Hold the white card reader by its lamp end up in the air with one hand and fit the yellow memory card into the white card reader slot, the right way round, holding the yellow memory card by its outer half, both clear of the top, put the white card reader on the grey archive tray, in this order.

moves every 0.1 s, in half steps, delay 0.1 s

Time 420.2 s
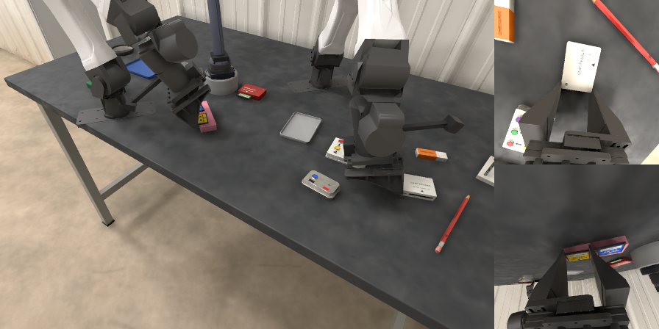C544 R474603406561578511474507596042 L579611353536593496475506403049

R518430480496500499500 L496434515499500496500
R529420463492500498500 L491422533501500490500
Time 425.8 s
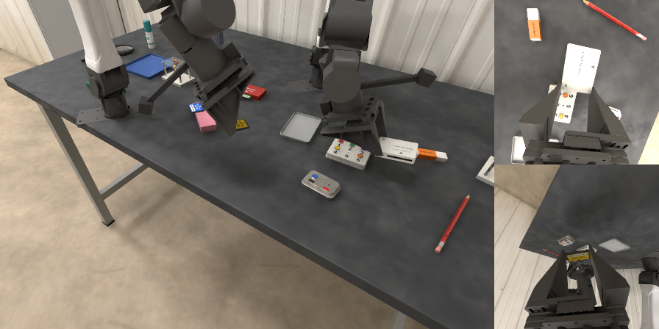C544 R499577356565575488475535590042 L567595366547586481453506412049

R544492394480492505500 L414470553483526479500
R558494419480484505500 L413476550483530481500
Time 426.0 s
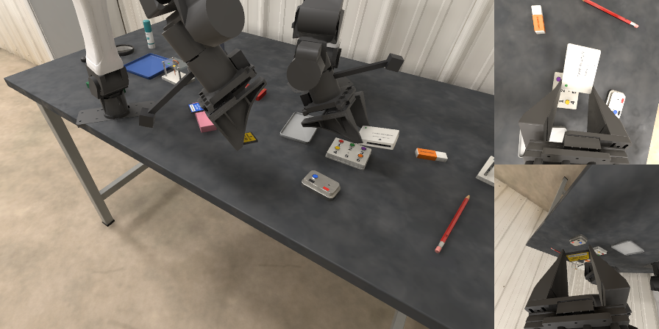C544 R503576346564575485473541587042 L558592371551581472446505416049

R578498472482474503500 L415480551483532485500
R594502527487468503500 L419484550483532487500
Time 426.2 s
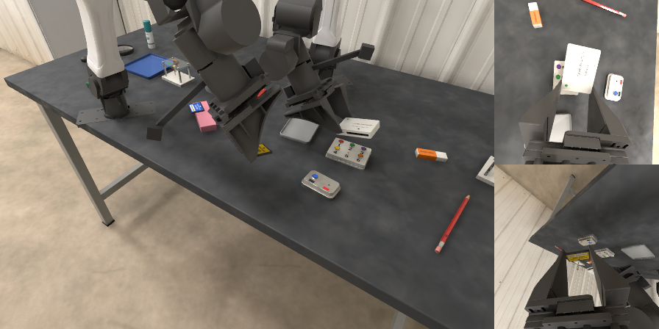C544 R510576341565575485466546582042 L550590376552577462437504422049

R593506568491466504500 L434486542486526490500
R582508584495468503500 L454490529490518493500
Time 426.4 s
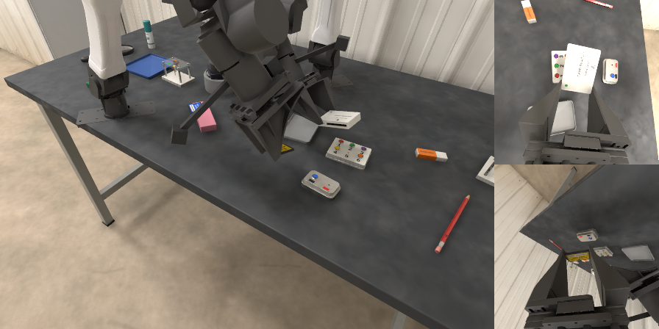C544 R518576345566574488459549577042 L544589379550574455431503427049

R577508595495468503500 L477492514493510496500
R572508597495468503500
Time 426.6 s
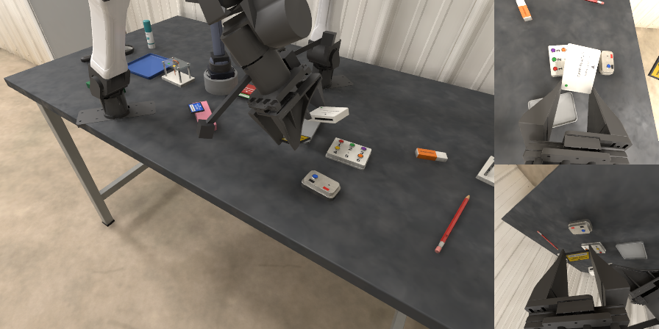C544 R525576353567574494451550572042 L540589382549572450427502431049

R558506581496474501500 L499496502
R542504558498480501500
